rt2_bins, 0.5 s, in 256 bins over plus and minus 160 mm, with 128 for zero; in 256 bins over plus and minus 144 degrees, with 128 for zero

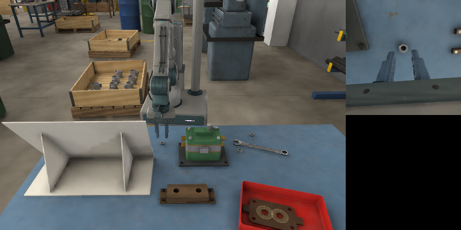R 412 24 49, 0 0 -100, 10 -100 0, 26. Base. Camera 1234 164 635, -86 -10 -51, -11 99 -1

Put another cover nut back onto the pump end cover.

0 129 128 103 128 128 128 194 128 128 128
